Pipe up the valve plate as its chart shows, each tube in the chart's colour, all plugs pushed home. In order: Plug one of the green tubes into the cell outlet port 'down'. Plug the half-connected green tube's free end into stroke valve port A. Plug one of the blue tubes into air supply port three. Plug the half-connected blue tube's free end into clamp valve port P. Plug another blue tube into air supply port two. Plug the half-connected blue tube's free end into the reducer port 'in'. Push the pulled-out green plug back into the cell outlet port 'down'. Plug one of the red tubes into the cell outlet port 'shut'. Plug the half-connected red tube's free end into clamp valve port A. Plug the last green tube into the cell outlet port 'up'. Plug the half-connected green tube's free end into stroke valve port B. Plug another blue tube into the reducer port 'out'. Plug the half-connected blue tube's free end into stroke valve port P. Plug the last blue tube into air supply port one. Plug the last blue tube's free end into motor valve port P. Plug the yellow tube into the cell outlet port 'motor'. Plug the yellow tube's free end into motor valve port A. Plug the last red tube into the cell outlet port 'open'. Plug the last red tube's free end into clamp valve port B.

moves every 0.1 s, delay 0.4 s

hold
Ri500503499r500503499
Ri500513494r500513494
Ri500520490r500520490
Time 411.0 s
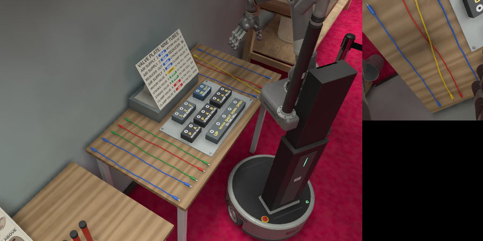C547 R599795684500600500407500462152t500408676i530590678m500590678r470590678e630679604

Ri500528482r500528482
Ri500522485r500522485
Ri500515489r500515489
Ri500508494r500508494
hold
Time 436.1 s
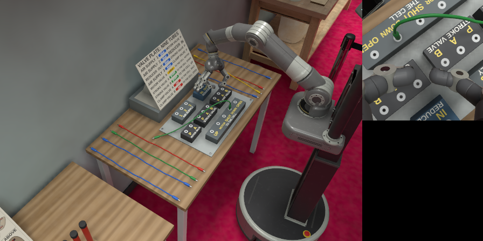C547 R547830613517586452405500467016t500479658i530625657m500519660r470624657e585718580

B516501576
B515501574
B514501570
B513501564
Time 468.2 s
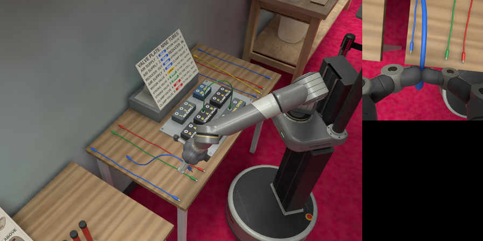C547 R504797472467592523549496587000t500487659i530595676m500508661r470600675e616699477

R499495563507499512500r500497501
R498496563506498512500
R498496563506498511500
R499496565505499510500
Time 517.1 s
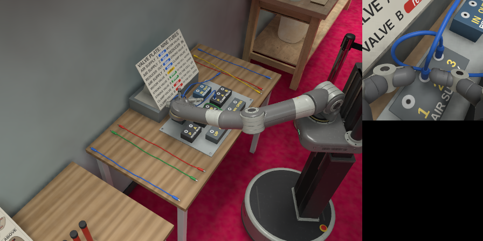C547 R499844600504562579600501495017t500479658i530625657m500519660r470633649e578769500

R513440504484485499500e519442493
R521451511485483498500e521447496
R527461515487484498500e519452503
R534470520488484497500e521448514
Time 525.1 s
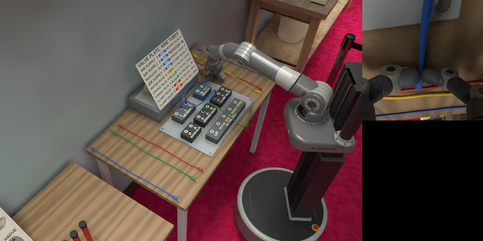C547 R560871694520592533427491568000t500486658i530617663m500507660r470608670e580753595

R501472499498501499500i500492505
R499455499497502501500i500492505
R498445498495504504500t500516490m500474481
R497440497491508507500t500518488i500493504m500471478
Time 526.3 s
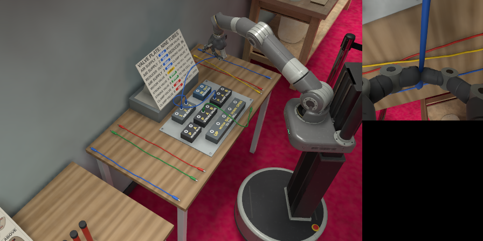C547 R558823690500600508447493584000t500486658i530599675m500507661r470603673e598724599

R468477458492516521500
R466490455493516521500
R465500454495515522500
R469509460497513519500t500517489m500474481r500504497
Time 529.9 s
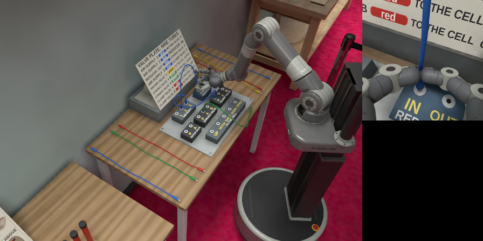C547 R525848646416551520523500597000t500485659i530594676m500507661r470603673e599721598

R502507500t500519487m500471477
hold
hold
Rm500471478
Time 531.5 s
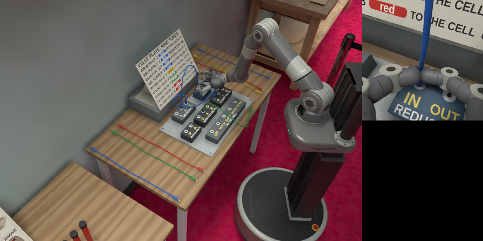C547 R527850645416550520524500597000t500486658i530594676m500507661r470603673e598723600

R500507500e502501503
R500502500t500519488m500472479r500506496
R500501500t500513491i500508496m500480485
Rt500502497i500517491m500498495r500512492
Rt500495499i500528482m500510499r500519486
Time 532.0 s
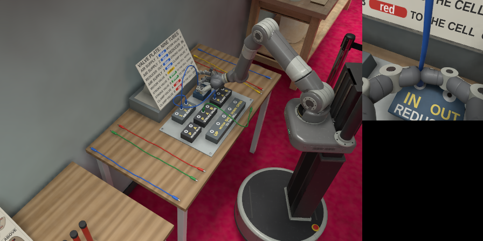C547 R527850645416551520524500597000t500486658i530594676m500507661r470603673e599723600

Rt500493499m500512499
Rt500493500i500515488m500513500r500510492
R500501499t500493501m500507501r500505496
Rt500496501m500502500r500504496
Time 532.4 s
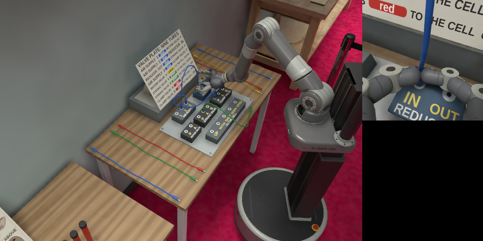C547 R527850645417551520524500597001t500485657i530610668m500509659r470612668e600723600

Rt500499501i500501499
Rt500501500m500498500
Rt500502500r500505496
Rr500503497
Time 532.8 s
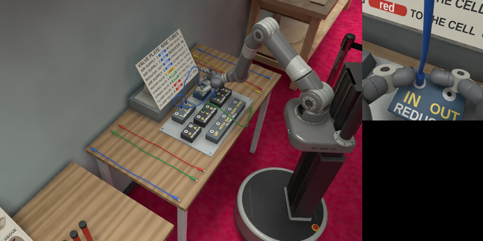C547 R527851645417551520524500597019t500478657i530624657m500520660r470622660e599723600

Rr500504496
Rr500501499
hold
hold
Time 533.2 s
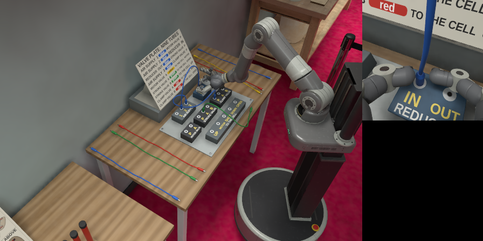C547 R527851645417551520523500597017t500479658i530624657m500518660r470624658e599723600

R511487501
R522473504499499499500
R529463518499498495500
R531460532498497492500
R528461537498496491500
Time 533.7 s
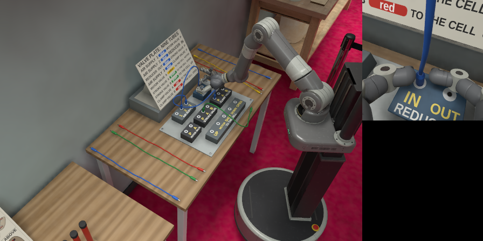C547 R527850645417551520523500597016t500479658i530624657m500518660r470625657e601721599

R525466535498496491500
R519474527499497493500
R513483519499498495500
R506492510
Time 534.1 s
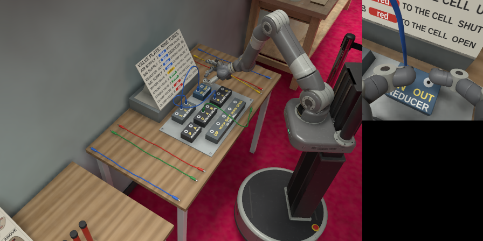C547 R540834654420558517521500598016t500479658i530625657m500518660r470625657e612707596

R502497504
hold
hold
R510503492500497496500t500495500m500505500
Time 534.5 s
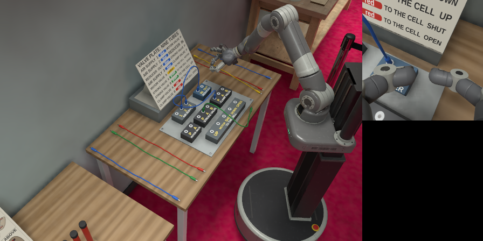C547 R547824665425565512517501599016t500479658i530625657m500518660r470625657e616704595

R522506483499494492500
R531508475499491488500
R538511470499487484500
R540513467500485481500m500501500
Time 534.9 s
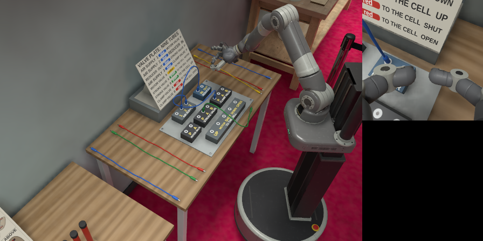C547 R549825664427567511515500599017t500479658i530624657m500519660r470625657e616703594

R541513466501484479500
R541512466502483478500
R541512466503482478500
R540513466504483478500
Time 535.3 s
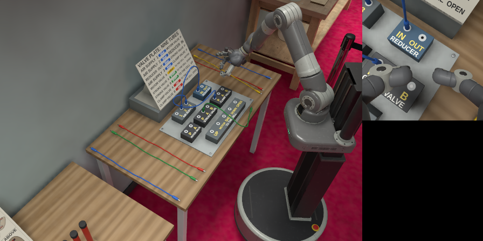C547 R565830651442582499497499600025t500474658i530624657m500523660r470625657e618698589

R541513465505483478500
R541513464506484480500
R540513465507486483500
R536512470506489487500
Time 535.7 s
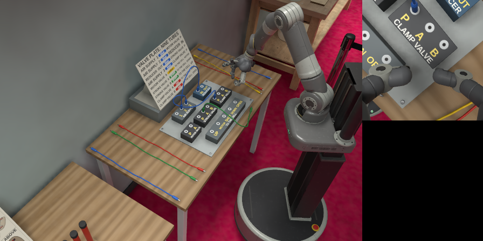C547 R584836635472596493472499596026t500474658i530624657m500523660r470625657e615693579

R530510474504492490500
R523508481502496494500
R516506487
R509503493
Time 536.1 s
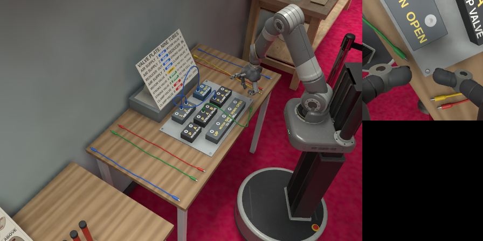C547 R602841621497600499453499588026t500474658i530624657m500523660r470625657e612689568

hold
hold
hold
R499513499501500500500t500499500m500501500
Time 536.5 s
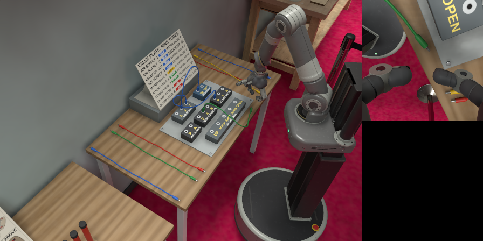C547 R609844614501600501450500587026t500474658i530624657m500523660r470625657e613688566

R498526498503500501500
R497531497504500501500
R498531497504500502500
R499531497504500502500
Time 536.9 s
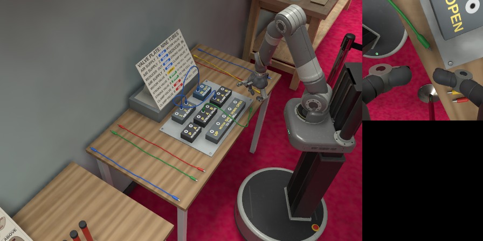C547 R609846614502600501450500587026t500474658i530624657m500524660r470625657e612689567

R499530498504500502500
R499529499
R499522500501501501500
R499515500
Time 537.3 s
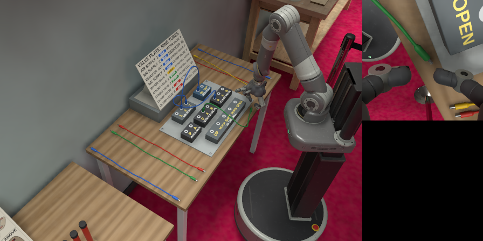C547 R608860613500600507450494586028t500473658i530624657m500524660r470625657e611696581

R499508499501500501500
R500503499
hold
R500502499499500500500t500504500m500499502
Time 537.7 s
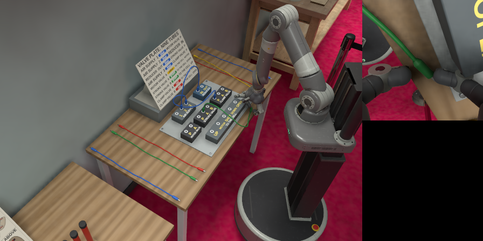C547 R607870613500600509451492587028t500473658i530624657m500524659r470625657e615704595

Rt500505500m500497502
Rt500505500
Rt500504500m500497501
Rt500503500m500496501
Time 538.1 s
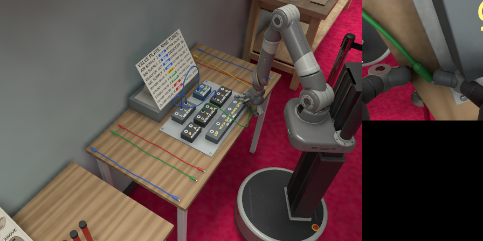C547 R607871613498599510451490586026t500474658i530624657m500523658r470625657e618704597

Rt500503500m500496501
Rt500503500m500496501
Rt500499500m500496501
Rt500501499i500499501m500497499r500499501
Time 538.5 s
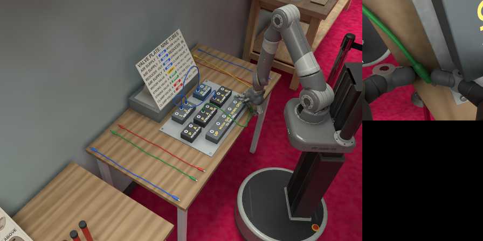C547 R607871613498599510451491587018t500479658i530624657m500519659r470625657e618704597

Rt500508495i500496504m500487492r500495504
Rt500515491i500493506m500479486r500493506
Rt500515491i500492506m500479486r500493506
Rt500512495i500492506m500484492r500492506
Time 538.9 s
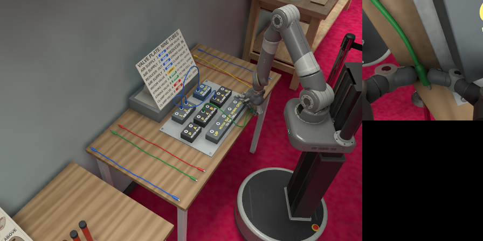C547 R607871613499599510451491587012t500480658i530624657m500515660r470625657e617704597

Rt500513494i500492506m500481489r500492506
Rt500514493i500492506m500478487r500492506
Rt500514491i500492505m500476484r500492505
Rt500516491i500492505m500474483r500492505
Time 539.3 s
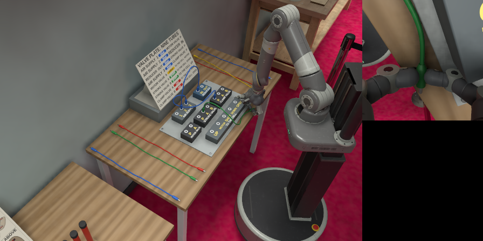C547 R607871613498600510451491587005t500484656i530618662m500512658r470617664e617704597

Rt500517491i500492505r500492505
Ri500492505r500492505
hold
Rt500516489i500492505m500473481r500492505
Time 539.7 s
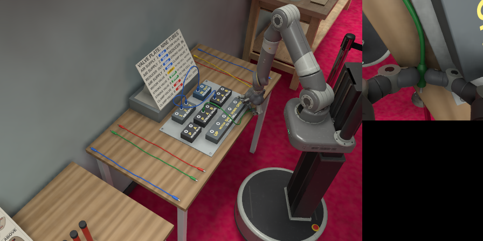C547 R607871614498599510451490587005t500484657i530612666m500512659r470610668e618704597

hold
Ri500492505
hold
hold
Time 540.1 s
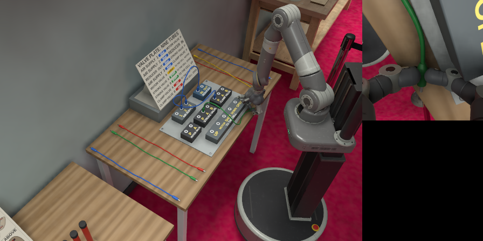C547 R607871614498599511451489587004t500485658i530610668m500512660r470608670e618704597

Ri500492505
hold
R502501498
R504491501
R505479506499498499500i500492505
R505468514500497500500i500491504
R504463523501498500500e488478458
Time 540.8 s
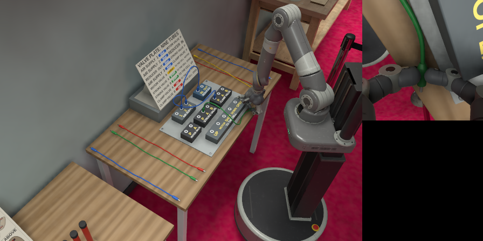C547 R607870614498599511451489587004t500485658i530608669m500512660r470606671e619704597

R501468533501498500500e486487467
R496477541502497500500e488498484
R493488547502497500500e490507501
R491496549501497501500t500515491i500499501m500475482r500498501e490512512
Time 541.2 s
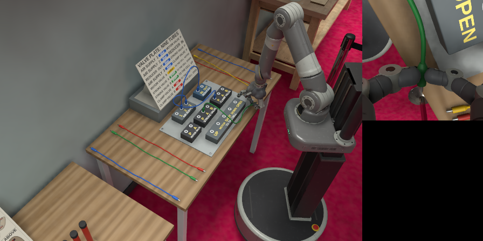C547 R609857620497599511449489585004t500485658i530597675m500512660r470602674e617694583

R490501549502497501500t500512493i500498501m500479486e491516519
R489505547502498501500t500510494m500481488r500498501e494518522
R490517541502498501500t500512493m500479486
R492529533502498501500t500514491m500476483
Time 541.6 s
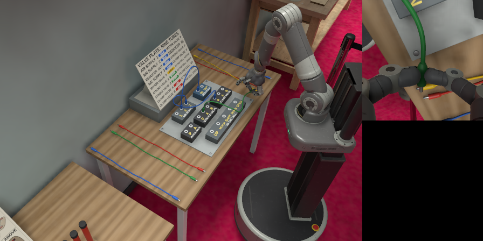C547 R607851639495599513445487582004t500485658i530595676m500512660r470601674e612696582

R496534520502498501500t500515490i500501500m500474481r500499500
R499533508t500516490m500473480
R500526502r500499500
R500518500r500498501
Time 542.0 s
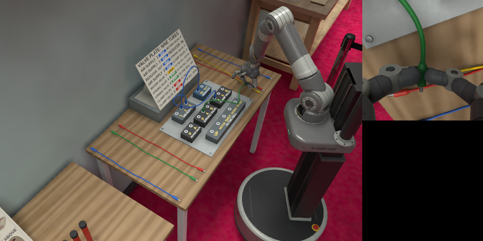C547 R603858658494599514442485580004t500485658i530593676m500512660r470600675e609707594

R499509499501500501500
Rt500515491i500498501m500476485r500496502
Rt500512493i500495502m500481489r500495502
Rt500508495m500486492
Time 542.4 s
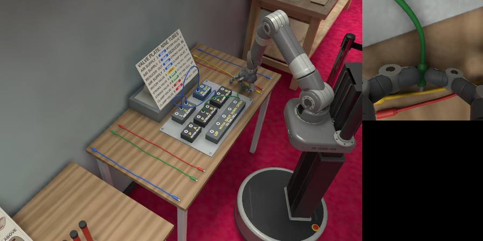C547 R602870660494599515441484579004t500485658i530595676m500512660r470598675e610715602

Rt500509495i500498501
Ri500502499m500484491
Rt500511493m500482489r500498500
Rt500512493i500503499m500481488r500499500
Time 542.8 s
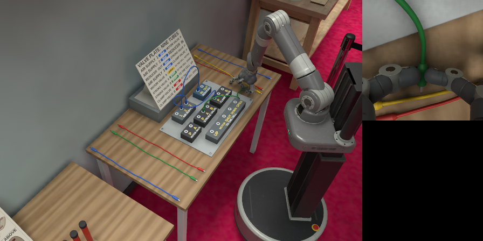C547 R602871660493598516441483579004t500485658i530591678m500512660r470596676e611715603

Rt500508495i500509496m500486492r500506497
Rt500498499i500520489m500499497r500519489
Rt500490501i500519489m500510499r500519489
Rt500489500i500516490m500512500r500521486
Rt500489500i500515489m500513501r500516488
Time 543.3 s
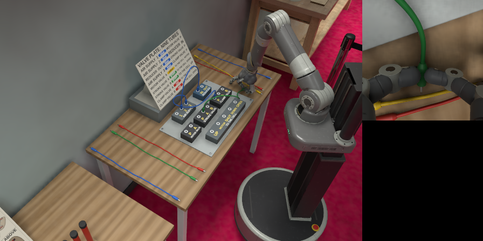C547 R602871660493598516441483579004t500485658i530594677m500512660r470595676e611715603

Rt500492501i500512491m500506501r500511492
Rt500494501m500501500
R501499500t500496501i500504497
R500490500
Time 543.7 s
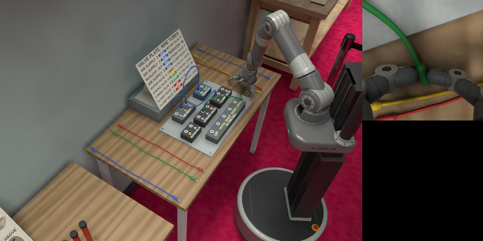C547 R602871660493598516441483579020t500478658i530614665m500521660r470617663e611715603

R499478500t500504501m500497500
R495467498498500496500t500506500m500495500e484484472
R492461495496501492500e474486464
R489462495496501489500t500505499e473490463
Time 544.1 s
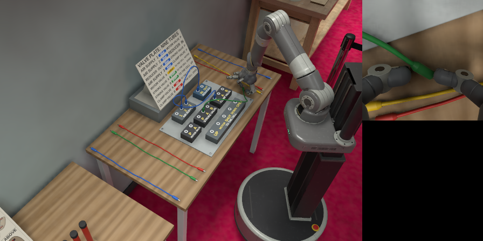C547 R602870660493599516441483579029t500472658i530624657m500524660r470625657e611714602

R490466495496500489500t500500499e474496467
R492473496497500491500t500504497i500499501m500491496r500497502e480499475
R493480497498500494500t500502500i500502498m500499500r500499500
R496489498t500504498i500499500m500492496r500498502
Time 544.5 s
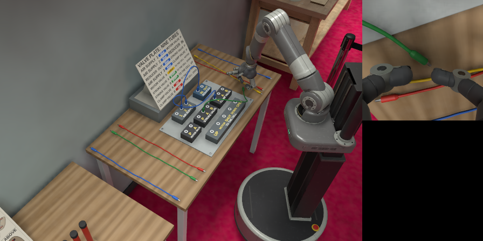C547 R600855658500599512441490580020t500476658i530623658m500520660r470625657e603707589

R498496499499500498500t500500501i500501499m500504502r500501499
Rt500500501i500504497r500502499
Ri500503497
R501501500t500498501i500504496m500503501r500504496
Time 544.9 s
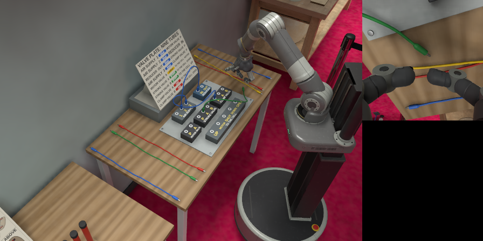C547 R597844657510599509440499580013t500479657i530623659m500515658r470623658e598706581

R503507499502498499500r500503497
R505516497504494498500t500499500
R505524495506489496500m500501500r500503497
R506527494509487495500
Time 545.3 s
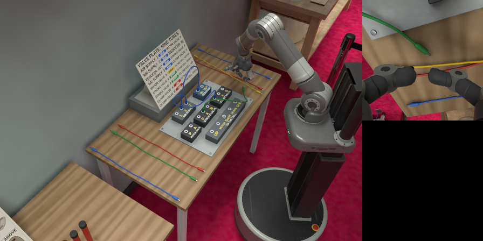C547 R596844656512599508440500580015t500479658i530623658m500518660r470623659e597707581

R506528494510486496500
R506529494510486496500
R505529496509488497500
R503529497507491498500
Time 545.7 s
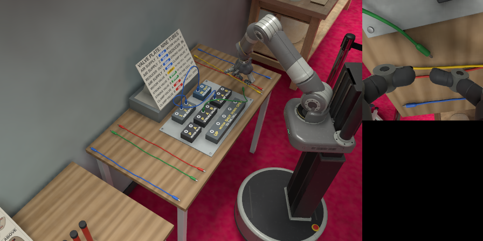C547 R599852655515598516431498573018t500478658i530625657m500519660r470622659e593710580

R502524498504495499500
R501518499502498500500
R500511500
Ri500499501
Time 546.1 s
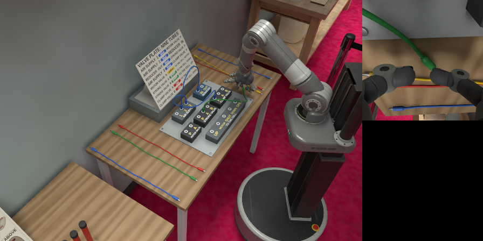C547 R601865654515593532419493558018t500478658i530625656m500520660r470622659e588717581

Rt500504501m500495500r500503498
hold
hold
Rt500503501m500495500
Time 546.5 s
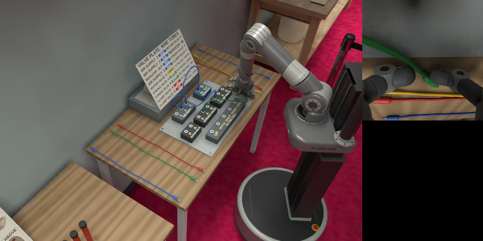C547 R601871653514592536417491555017t500479657i530627655m500520660r470622659e587720583

Rm500501500
Rt500502501m500501500
Rt500503501
Rt500503501
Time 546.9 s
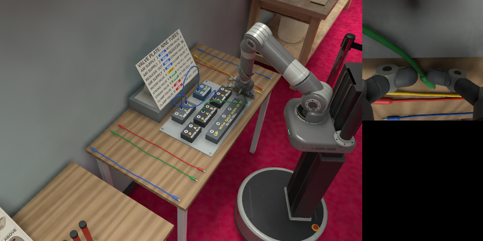C547 R602871653514592535417491555010t500482657i530627654m500516660r470624657e587720583

Rt500503501
Rt500503501
Rt500503501
Rt500503501
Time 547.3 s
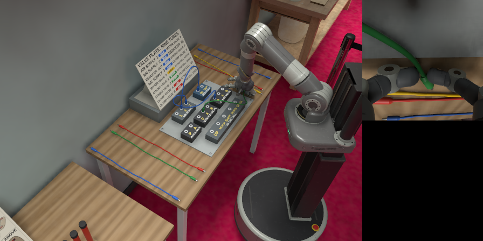C547 R601871653514592535417491555008t500485657i530627654m500516660r470625657e587720583

hold
Rt500503501
hold
hold
